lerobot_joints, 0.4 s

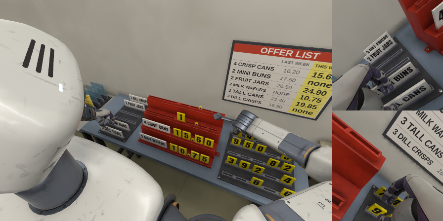R joints 82 49 -102 98 -137 53 -110, 623 -228 917, 4 0 -100, 100 0 4, 26, tips 15 26 124, 23 67 126, 7 68 125, -10 40 66, -21 39 59. L joints 75 89 -107 117 36 -33 59, 452 414 887, 4 0 -100, -100 1 -4, 26, tips 15 -26 124, 24 -67 126, 7 -67 125, -10 -40 66, -22 -39 59. Torso joints 744. Base. Camera 25 -206 1571, 64 37 -67, 44 -90 -8
{"right_j1.pos": 81.6, "right_j2.pos": 49.1, "right_j3.pos": -101.9, "right_j4.pos": 98.4, "right_j5.pos": -136.6, "right_j6.pos": 52.6, "right_j7.pos": -110.2, "right_grip.pos": 27, "right_thumb_x.pos": 15.2, "right_thumb_y.pos": 26.1, "right_thumb_z.pos": 124.4, "right_index_x.pos": 23.3, "right_index_y.pos": 67.2, "right_index_z.pos": 125.7, "right_middle_x.pos": 6.7, "right_middle_y.pos": 67.6, "right_middle_z.pos": 125.5, "right_ring_x.pos": -9.9, "right_ring_y.pos": 39.8, "right_ring_z.pos": 66.4, "right_little_x.pos": -21.2, "right_little_y.pos": 39.3, "right_little_z.pos": 59.4, "left_j1.pos": 75.4, "left_j2.pos": 88.9, "left_j3.pos": -107.3, "left_j4.pos": 117.3, "left_j5.pos": 36.4, "left_j6.pos": -33.3, "left_j7.pos": 58.5, "left_grip.pos": 27, "left_thumb_x.pos": 14.5, "left_thumb_y.pos": -25.9, "left_thumb_z.pos": 124.4, "left_index_x.pos": 24.0, "left_index_y.pos": -66.9, "left_index_z.pos": 125.7, "left_middle_x.pos": 6.6, "left_middle_y.pos": -67.2, "left_middle_z.pos": 125.0, "left_ring_x.pos": -9.8, "left_ring_y.pos": -40.2, "left_ring_z.pos": 65.8, "left_little_x.pos": -21.6, "left_little_y.pos": -38.9, "left_little_z.pos": 59.4, "t1.pos": 743.7, "forward.pos": 0.0, "left.pos": 0.0, "turn_left.pos": 0.0}

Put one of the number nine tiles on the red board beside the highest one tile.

{"right_j1.pos": 78.7, "right_j2.pos": 46.8, "right_j3.pos": -102.3, "right_j4.pos": 91.2, "right_j5.pos": -137.3, "right_j6.pos": 47.6, "right_j7.pos": -111.8, "right_grip.pos": 28, "right_thumb_x.pos": 15.2, "right_thumb_y.pos": 25.6, "right_thumb_z.pos": 124.4, "right_index_x.pos": 23.2, "right_index_y.pos": 67.2, "right_index_z.pos": 125.7, "right_middle_x.pos": 6.8, "right_middle_y.pos": 67.5, "right_middle_z.pos": 125.7, "right_ring_x.pos": -10.0, "right_ring_y.pos": 39.8, "right_ring_z.pos": 66.4, "right_little_x.pos": -21.0, "right_little_y.pos": 39.3, "right_little_z.pos": 59.4, "left_j1.pos": 75.4, "left_j2.pos": 89.0, "left_j3.pos": -107.3, "left_j4.pos": 117.3, "left_j5.pos": 36.4, "left_j6.pos": -33.3, "left_j7.pos": 58.6, "left_grip.pos": 27, "left_thumb_x.pos": 14.5, "left_thumb_y.pos": -26.0, "left_thumb_z.pos": 124.4, "left_index_x.pos": 24.0, "left_index_y.pos": -66.8, "left_index_z.pos": 125.7, "left_middle_x.pos": 6.6, "left_middle_y.pos": -67.1, "left_middle_z.pos": 125.0, "left_ring_x.pos": -9.9, "left_ring_y.pos": -40.1, "left_ring_z.pos": 65.8, "left_little_x.pos": -21.4, "left_little_y.pos": -38.9, "left_little_z.pos": 59.5, "t1.pos": 743.7, "forward.pos": 0.0, "left.pos": -0.1, "turn_left.pos": 0.0}
